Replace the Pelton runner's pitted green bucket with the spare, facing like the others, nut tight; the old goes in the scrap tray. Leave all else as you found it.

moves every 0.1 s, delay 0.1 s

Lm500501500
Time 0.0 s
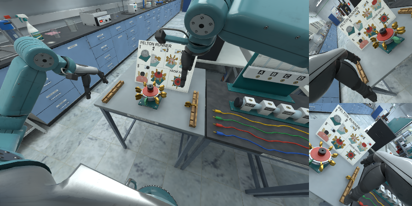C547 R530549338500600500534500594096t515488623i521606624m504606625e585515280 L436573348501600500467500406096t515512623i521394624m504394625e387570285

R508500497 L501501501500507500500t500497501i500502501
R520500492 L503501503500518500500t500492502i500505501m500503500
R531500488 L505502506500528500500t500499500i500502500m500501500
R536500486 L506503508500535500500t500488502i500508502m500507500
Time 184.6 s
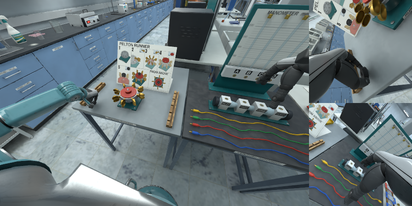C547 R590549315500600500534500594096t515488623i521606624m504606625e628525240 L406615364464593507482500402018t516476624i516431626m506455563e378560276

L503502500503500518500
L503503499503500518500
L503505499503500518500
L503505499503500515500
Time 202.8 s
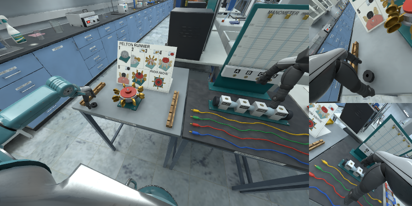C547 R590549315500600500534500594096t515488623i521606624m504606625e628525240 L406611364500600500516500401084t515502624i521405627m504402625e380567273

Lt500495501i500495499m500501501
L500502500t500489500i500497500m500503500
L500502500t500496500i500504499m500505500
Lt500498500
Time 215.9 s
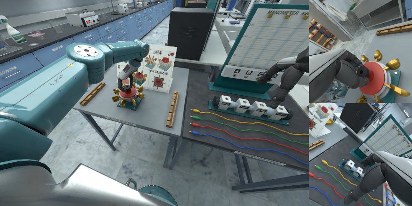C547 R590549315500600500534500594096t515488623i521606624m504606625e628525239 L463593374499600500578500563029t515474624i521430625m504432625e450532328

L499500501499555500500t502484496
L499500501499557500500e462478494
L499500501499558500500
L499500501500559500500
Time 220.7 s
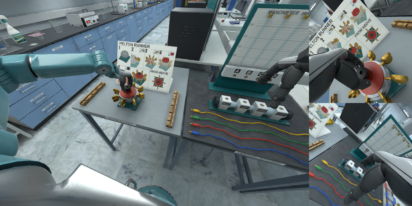C547 R590549315500600500534500594096t515488623i521606624m504606625e628525240 L463593374499600500481500402041t515481625i522425626m504426625e398531312

L500500501501443500500e539498526
L500500501501442501500
L500499500500441501500
L500500499500441501500e549505520
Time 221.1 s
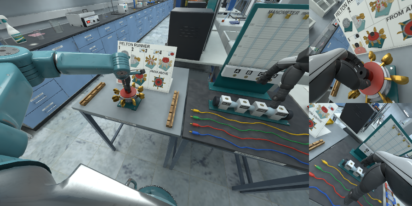C547 R590549315500600500534500594096t515488623i521606624m504606625e628525240 L463593374500600501550501413041t515481625i522425626m504426625e410531320

L500501499500441501500e550499516
L501501499500441501500e553490513
L501501499500441500500e552485509
L501499500500442500500e548494505
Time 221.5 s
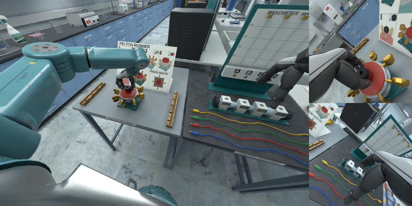C547 R590549315500600500534500594096t515488623i521606624m504606625e628525240 L462593374499600500598501480041t515481625i522425626m504426625e431531327

L500498500501443500500t500497500i500503500m500501500e544504503
L500499500500454500500t500493500i500506500m500505500
L500499501500468500500i500506500
L500500500500482500500t500494499m500505500
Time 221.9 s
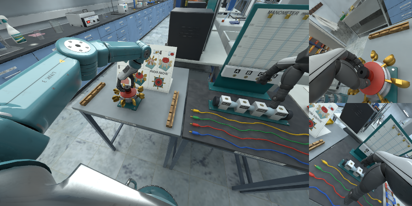C547 R590549315500600500534500594096t515488623i521606624m504606625e628525240 L463593374500600500583500555036t515478625i522428626m504427625e448531328

Lt500499499i499500499m500505500
Lt501495499i499505499m500501500
Lt501489498i499509498m500501499
Lt501486497i500510498m500502499
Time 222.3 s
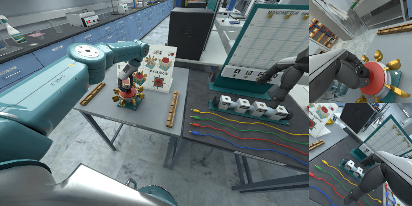C547 R590549315500600500534500594096t515488623i521606624m504606625e628525240 L463593374500600500574500568030t515476624i521430626m504431625e452534328

L500500500500508500500t501488497
L500500500500526500500e481485501
L499500500500543500500t501488497i499510498
L499500500500552500500t501487497
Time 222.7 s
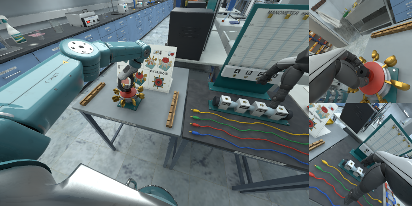C547 R590549315500600500534500594096t515488623i521606624m504606625e628525240 L463593374499600500588500548029t515475624i522430626m504432625e449531328

L499500501500556500500t502485497i499511498m500503499e464478496
L499501501499558500500t502484496i500512497m501504499
L500501501499558500500
L500501501499558500500e457487488
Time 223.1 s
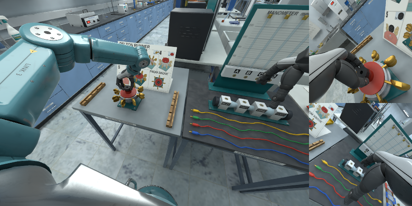C547 R590549315500600500534500594096t515488623i521606624m504606625e628525240 L463593374499600500595501469028t514475624i521431626m504432625e434522327

L500501501499558499500
Re500500500 L500501500499558499500e448505481
L500501501499558499500
L501501500499558499500
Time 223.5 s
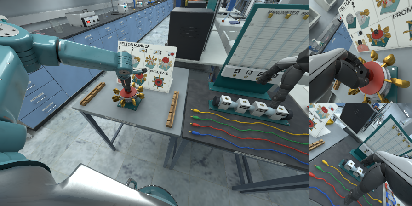C547 R590549315500600500534500594096t515488623i521606624m504606625e628525240 L462593374499600500540500409028t514475624i522431626m504432625e414520320

L501501500500557500500
L501501500500551500500
L501501500499543499500
L501501500499539499500t504484496
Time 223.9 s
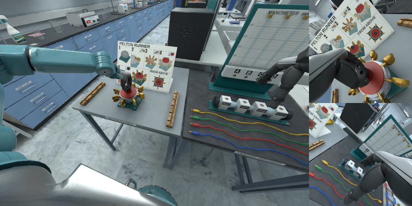C547 R590549315500600500534500594096t515488623i521606624m504606625e628525240 L463593374499600500465500406028t514475624i522431625m504432625e398524311

L501501500499538500500
L501501500500536500500e500510501
L502501500500536500500e502520504
L501501500499539500500e508526509
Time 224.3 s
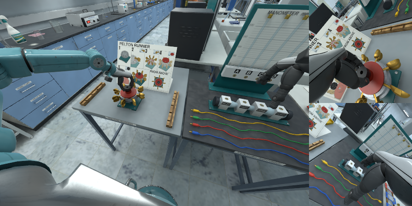C547 R591549315500600500534500594096t515488623i521606624m504606625e628525240 L462593374499600501423500437028t515475624i522431625m504433625e395527309

L501501500498543500500e517527515
L501501499499548500500
L501501499499553500500
L501501499499556501500
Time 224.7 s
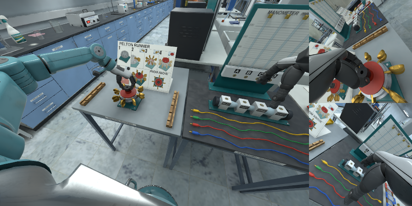C547 R590549315500600500534500594096t515488623i521606624m504606625e628525240 L462593374499600501400499495028t516475624i522431625m504433625e401536314

L501501499499554501500
L501501499499550501500t501485497i499510498m500502499e567500524
L500501499499541501500t500494499i500504499m500501500
L500500499499531501500t500501500i500499500m500499500
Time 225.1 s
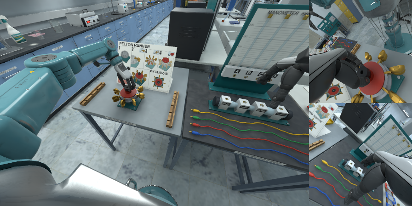C547 R590549315500600500534500594096t515488623i521606624m504606625e628525240 L463593374500600501427500569029t516476625i522431626m504433625e431538327

L500500499499518501500t500501500i500499500m500499500
Lt500502500i500498500m500498500
Lt499501500i500498500m500497500
Lt499503500i500496500m500495500
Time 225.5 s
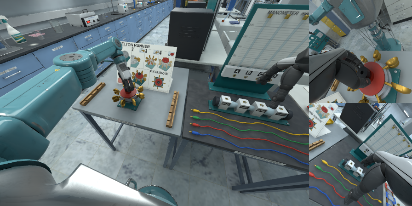C547 R590549315500600500534500594096t515488623i521606624m504606625e628525240 L463593374500600500439500579033t517478625i522429626m504431625e441539328

Lt500504500i500497500
Lt500502500
L500500500501495501500m500499500
L500501500501483501500t499500500m500499500
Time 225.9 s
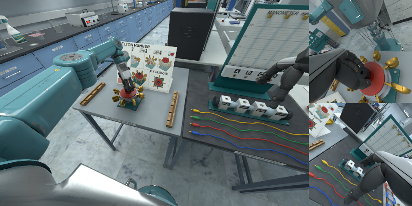C547 R590549315500600500534500594096t515488623i521606624m504606625e628525240 L463593374499600500437499578040t516481625i522425626m504427625e438539328

L499500500500472500500i499500500
L499500500500467499500e448496487
L500500500501458499500
L500500499501449499500
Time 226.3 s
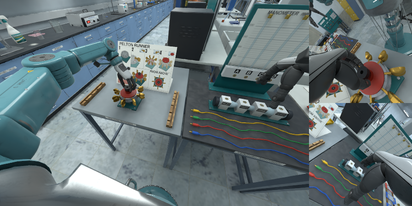C547 R590549315500600500534500594096t515488623i521606624m504606625e628525239 L463593374498600501413498549040t515481625i521425626m504426625e423538325

L499499499500445499500
L499500499500447499500e456490472
L500500499501451499500
L501499500501456498500
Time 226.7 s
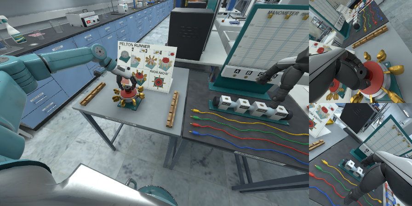C547 R590549315500600500534500594096t515488623i521606624m504606625e628525240 L462594374498600500406498467040t515481625i521425626m504426625e398534312

L501500500501459498500
L500500500501461499500
L500500499501461500500
L501499500501461500500
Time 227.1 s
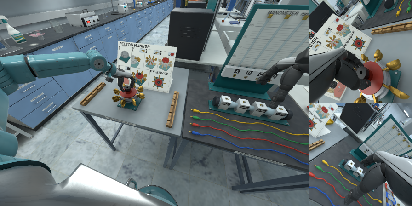C547 R591550315500600500534500594096t515488623i521606624m504606625e628525240 L463593374499600500438499421040t515481625i521425626m504426625e394532308

L500500501500458500500
L500500501501452500500
L500500501501447500500
L501499501501444500500e534498524
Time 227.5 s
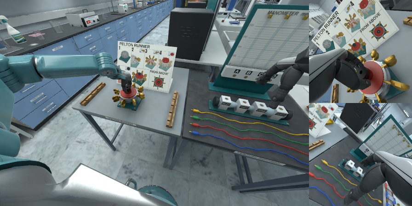C547 R591549315500600500534500594096t515488623i521606624m504606625e628525240 L463594374499600500491500400040t515481625i521425626m504426625e397532311

L500500501501442500500
L500500500501441501500e546500525
L500501500500441501500
L500500500500442501500e550505519
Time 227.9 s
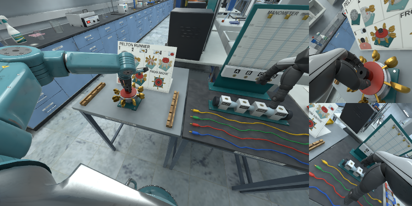C547 R590549315500600500534500594096t515488623i521606624m504606625e628525240 L462593374500600501575501433040t515481625i521425626m504426625e418532323

L501501499500442501500e551494514
L501500498500441500500e552486511
L500498500500441500500e551487507
L500499500500442500500e547499504
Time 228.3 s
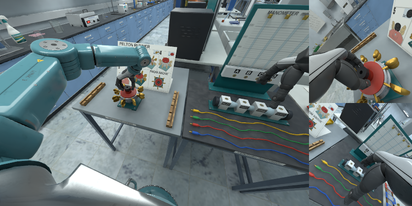C547 R590549315500600500534500594096t515488623i521606624m504606625e628525240 L463594374500600500600500501040t515481625i521425626m504426625e433530327

L501499500501448501500t500494500i500505500m500504500
L500500500501460501500i500506500e531513500
L500500500500475500500t500494500i500506500m500504501
L500500501500489500500t500498500i500500499m500504501
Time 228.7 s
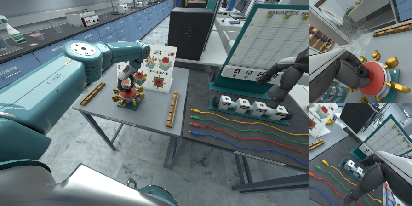C547 R590549315500600500534500594096t515488623i521606624m504606625e628525240 L463593374499600500577501564033t515477625i521429626m504429625e450532328

L500500500500497500500t500500499m500505500
Lt501494499i500506499m500501499
Lt501488497i500510498m500501498
Lt501487497m500502498
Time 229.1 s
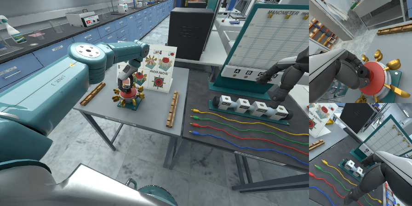C547 R590549315500600500534500594096t515488623i521606624m504606625e628525240 L463593374499600500574501568029t515475624i521430625m504431625e452533328

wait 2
L499499501i499509499
hold
Lt502488497i499510498
L499500500t502486497i500511497m500503499
Lt503485496i500512497
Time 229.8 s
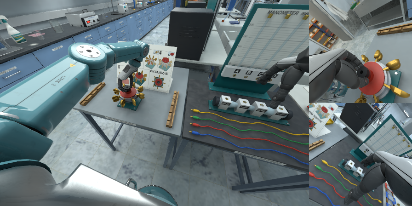C547 R590549315500600500534500594096t515488623i521606624m504606625e628525240 L463593374499600500573501568029t514475624i521430626m504431625e453533328

L499500501500501500500t503484496
L499500501500516500500m500503499
L499500501500535500500
L499500501500547499500e466476499
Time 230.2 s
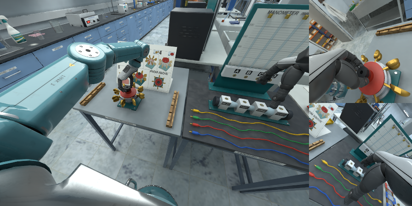C547 R590549315500600500534500594096t515488623i521606624m504606625e628525240 L463593374499600500579501562028t514475624i521431625m504432625e451532328

L499500501500554499500
L499500501499557500500
L499500501499559500500e460480492
L499500501499559500500
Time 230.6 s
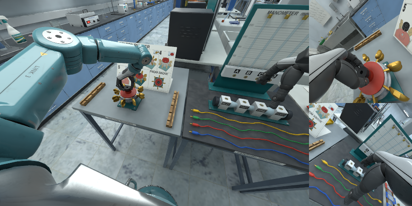C547 R590549315500600500534500594096t515488623i521606624m504606625e628525240 L463593374499600500600501493028t514475624i521431625m504432625e436524327

L499500501499559500500
L500500501499559499500e449503483
L500500501499559499500
L500501501500559499500
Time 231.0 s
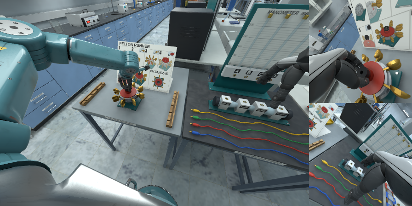C547 R590549315500600500534500594096t515488623i521606624m504606625e628525240 L462593374499600500561500421028t515475624i521431625m504432624e417520322

L501501500500559499500
L501501500500556499500
L501501500500549499500
L501501500499542500500
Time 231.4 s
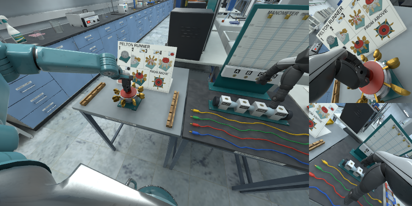C547 R591549315500600500534500594096t515488623i521606624m504606625e628525240 L462593374499600500474500403028t515475624i521431625m504433624e397524310

L501501500499539500500
L501501500499537500500
L501500500500536499500e500513501
L501500500500537500500e504523506
